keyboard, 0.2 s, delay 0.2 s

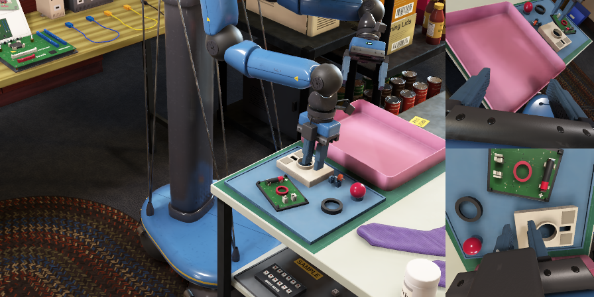R 229 1018 1503, -8 99 -7, -68 0 73, 27. L 398 960 1820, -17 62 -76, -99 -13 11, 94. Base. Camera 1093, 0 55 84, 100 0 0

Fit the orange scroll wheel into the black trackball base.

R> d17 f2 w2 k5 q4 j4
